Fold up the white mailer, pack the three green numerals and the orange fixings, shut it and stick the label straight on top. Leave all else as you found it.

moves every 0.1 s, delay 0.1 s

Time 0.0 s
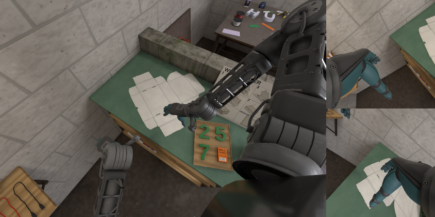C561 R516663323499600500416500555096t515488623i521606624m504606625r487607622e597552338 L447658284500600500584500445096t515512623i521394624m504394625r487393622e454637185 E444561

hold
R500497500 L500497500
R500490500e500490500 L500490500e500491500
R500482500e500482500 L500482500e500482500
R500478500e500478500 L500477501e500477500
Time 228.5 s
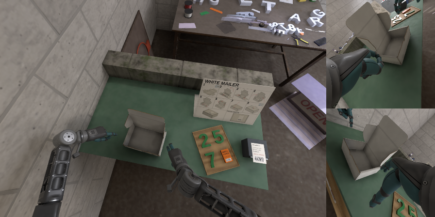C565 R516697269500599510467490594096t515488623i524606624m506606625r490540566e603636196 L417701295500600500415500447000t533422595i529390622m505460564r490462559e406638198 E495566

R511500498 L510500497 B503511499
R512500498 L511500496500499500500 B504512499
R513500499 L513499497 B504513498
R514500497 L514500496 B503514498
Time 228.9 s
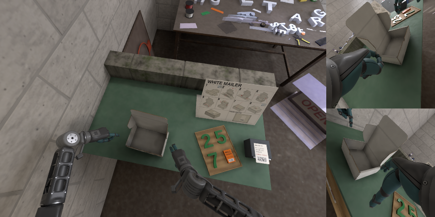C567 R525697261500599511466490594096t515488623i524606624m506606625r490540566e613633188 L426700285500600500416500445000t533422595i529390622m505460564r490462559e413638187 E495566

R514500497 L514501496 B504515498
R515500498500499500500 L515500496 B504515498
R516499499 L516499498 B504516498
R517500495 L516500495 B505516498
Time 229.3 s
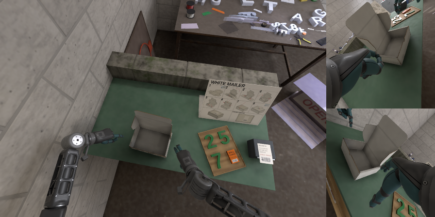C566 R525700263500599510466490593096t515488623i524606624m506606625r490540566e611633191 L426704288500600500416500446000t533422595i529390622m505460564r490462559e408642190 E495566

R516500497 L516500496500499500500 B505516498
R516500499e515488503 L516499497 B504517498
R516500496e515488503 L517501494 B504517498
R516500498500499500500 L516500496 B505516498
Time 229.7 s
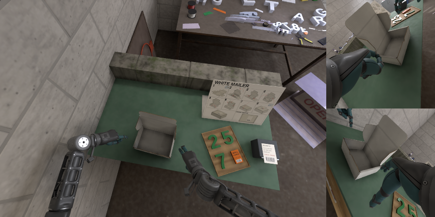C566 R530697261500599511466490593096t515488623i524606624m506606625r490540566e615624190 L431701285500600500417500445000t533422595i529390622m505460564r490462559e409640186 E495566

R516500498 L515499497 B504516498
R516500497 L515500496 B504515499
R514500496 L513500495 B504514499
R514500500 L514499499500499500500 B503513498
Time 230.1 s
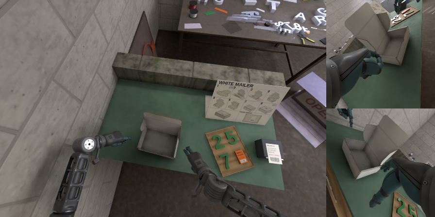C566 R537700264499599510465490593096t515488623i524606624m506606625r490540566e622624194 L437705288500600500416500445000t533422595i529390622m505460564r490462559e413644189 E495566

R513500498 L513500497 B503513498
R511500497 L511501497 B503511499
R509499500 L509500499 B503510499
R508500499 L508500497e507502497 B502508499
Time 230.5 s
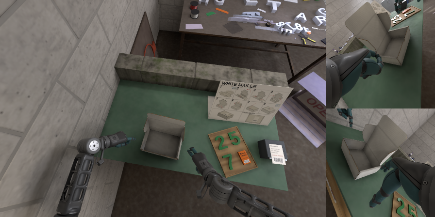C566 R544699262499599511464490593096t515488623i524606624m506606625r490540566e628618194 L444704285500600500418500443000t533422595i529390622m505460564r490462559e417644185 E495566

R507501499 L507500498 B502507499
R506501499 L505500499 B501505499
R504500500 L503500500 B501504499
R502500499500499500500 L502500499
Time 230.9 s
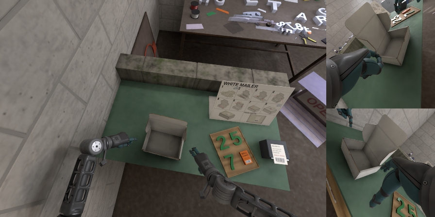C566 R546699262500599510465490593096t515488623i524606624m506606625r490540566e628616192 L447703285500600500417500445000t533422595i529390622m505460564r490462559e418644187 E495566

hold
hold
R500500500
hold
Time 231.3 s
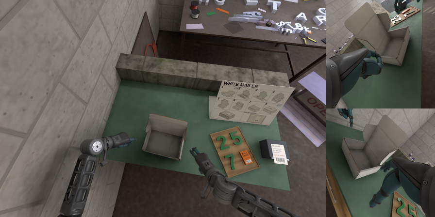C566 R547699262499599511465490593096t515488623i524606624m506606625r490540566e629616193 L448703285500600500417500445000t533422595i529390622m505460564r490462559e418644187 E495566

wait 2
Rt505503501i500502499m500501500
Rt532521502i500509496m500509499r500499506
Rt556552490i502525485m499522494r499506531
Rt552578470i503534476m499535485r495547552
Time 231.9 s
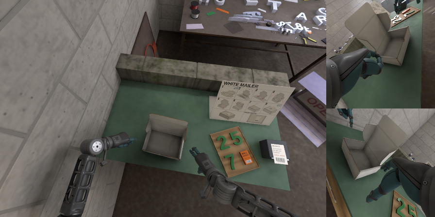C566 R547699262499599511465490593091t551510624i524616620m506617624r489539578e629616193 L448703285500600500417500445000t533422595i529390622m505460564r490462559e418644187 E495566

Rt515586455i502527478m498530484r494598527
Rt483565462m499520487r494588500
Rt477535479m499511490r496548482
Rt487512493i501500500m500504496r499512491
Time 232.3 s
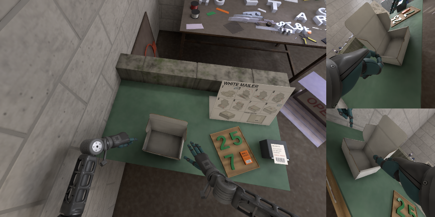C566 R547699262499599511465490593030t561600577i526639602m505651605r483636606e629616193 L448703285500600500417500445000t533422595i529390622m505460564r490462559e418644187 E495566

Rt495498505i502498502m500476516r500493505
Rt493489513i502485512m500419518r503450517
Rt486482516i502477515m501395477r506408493
Rt479482512i502483511m501425440r506416452
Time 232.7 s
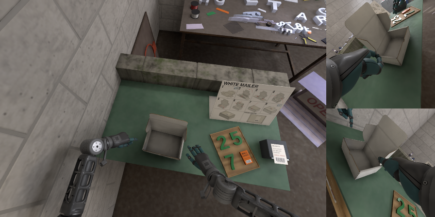C566 R547699262499599511465490593000t550591589i528622616m505567618r489580619e629616193 L448703285500600500417500445000t533422595i529390622m505460564r490462559e418644187 E495566

Ri501491504m501473447r500457440
Rt491494502i500497501r501492464
Rt498498500i500500499m500500494
Rt500498500i500500499r501501497
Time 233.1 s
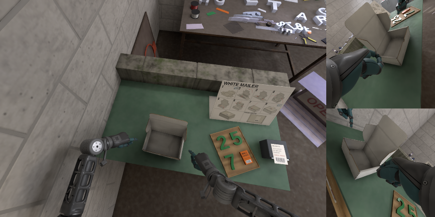C566 R547699262499599511465490593000t533580595i528608623m505540565r490537561e629616193 L448703285500600500417500445000t533422595i529390622m505460564r490462559e418644187 E495566

R501502502502499501500t500498500i501503498 L511501499500503499500
R503504504505498503500i501503498 L529502497501508498500
R505506506507498504500t499499500 L544504496502511497500
R505507506507497504500 L549505497501511498500
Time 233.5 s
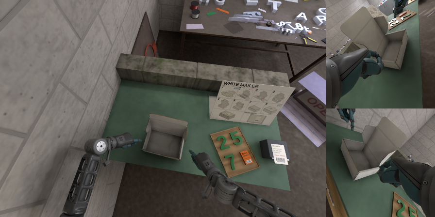C566 R548700263497599515463485592000t533578595i529606624m505540564r490538559e629615192 L455704285502600501413502451000t533422595i529390622m505460564r490462559e419644187 E495566

R505507507507497504500i500504498 L548507500500511500500e518507515
R505507507507497505500 L546509505499511502500e521507520
R504506507507498505500 L542516507499510503500e514505526
R503506509507498504500 L534523509499508503500e505502531
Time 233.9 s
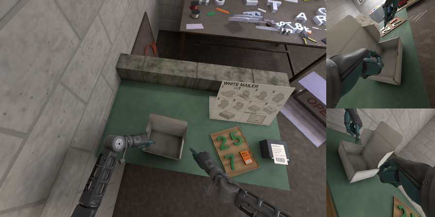C566 R550703267489596526461472588000t533578595i528606624m505540564r490538559e626616185 L477708286500600500406501467000t533422595i529390622m505460564r490462559e427647196 E495566

R501506511507498503500 L524530511499507503500e500500533
R501506513506499503500 L516534512499506503500e500499533
R500505516505500503500 L510535510500504503500e502498529
R499504518504501503500 L506533508500503502500e501497524
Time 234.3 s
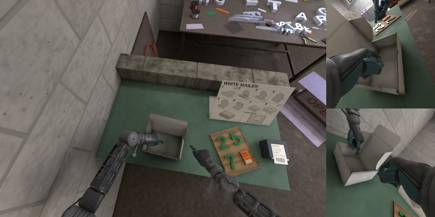C566 R550705273485593534461463584000t533578595i528606624m505540564r490538559e619621179 L484722290495600499403495475000t533422595i529390622m505460564r490462559e428647210 E495566

R498503521504502502500 L503528504e501497519
R497502524503503501500 L501524502e501498513
R496501520502502501500 L500517500e500498508
hold
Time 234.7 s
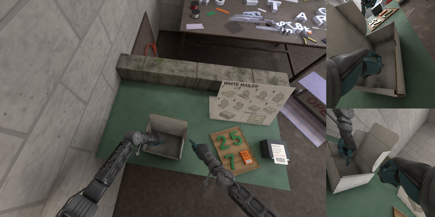C566 R549706282484591538464458584000t533578595i528606624m505540564r490538559e613626181 L485732291495600499403495476000t533422595i529390622m505460564r490462559e429646216 E495566

hold
R500500499 L500500499
hold
L500503500
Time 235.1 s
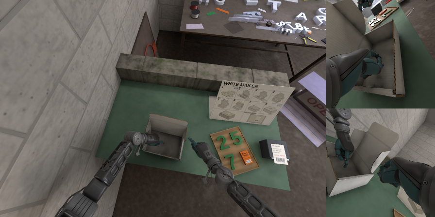C566 R549706282483591539465458584000t533578595i528606624m505540564r490538559e613627182 L485733291495600499403495476000t533422595i529390622m505460564r490462559e428646216 E495566

L500509500
L499512500
L498513500
L497513499i499500500
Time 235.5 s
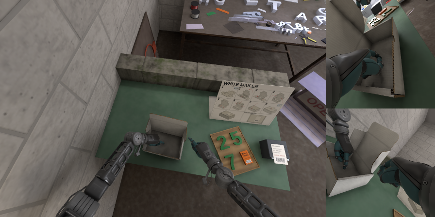C566 R549706282483591539465458584000t533578595i528606624m505540564r490538559e613627182 L485735292497600499403497476000t533422595i531389621m505460564r490462559e429646218 E495566

L498511497i497501500
L498509496i496503501
Li495505502
L498509497i496504502
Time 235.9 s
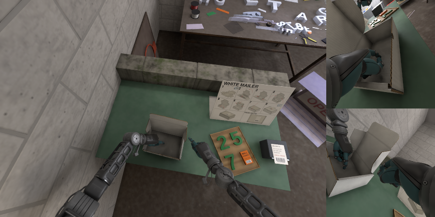C566 R549706282483591539465458584000t533578595i528606624m505540564r490538559e613627181 L484736291499600499403499476000t533422595i531386619m505460564r490462559e429646217 E495566

L499508498
L499508498i496505502
Li495506503
hold
R495501497501499500500 L499508498i495507503
R483502493501497500500 L499509498i495509504
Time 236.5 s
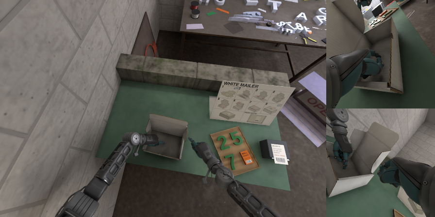C566 R549706282483591539465458584000t533578595i528606624m505540564r490538559e613627181 L484736291499600499403499477000t533422595i530385619m505460564r490462559e429646217 E495566

R474504493500497500500 L499510498i495510504
R473504501500497499500
R475504508i501504498e497512520 L499510499i495512504
R476503512500501500500i501504497e492514520 Li494512504
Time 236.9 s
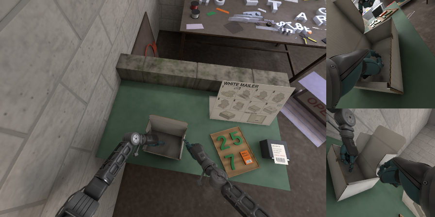C566 R538708281482591539461458582000t533578595i528606624m505540564r490538559e609631185 L484736291500600499403500477000t533422595i530387620m505460564r490462559e429646218 E495566

R478503515500505500500i502505497e485515516 Li494512504
R479503517500508500500i502505496e479516512 Li494512504
R484502517500509500500i502506495 L497511498i494513504
R489501513500508500500
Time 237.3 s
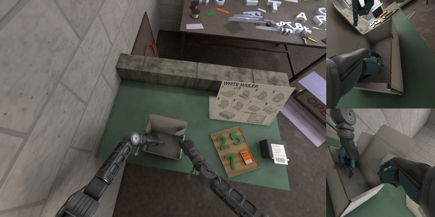C566 R529709287485590540468457585000t533578595i529607623m505540564r490538559e601638190 L485736291501600499403501477000t533422595i530388620m505460564r490462559e429646218 E495566

R494501510500507500500i501505495 Li494514505
R496500508500506500500i500505496
R498499507500504500500i501508496 Li494514505
R500500505i500503500 Li494515505
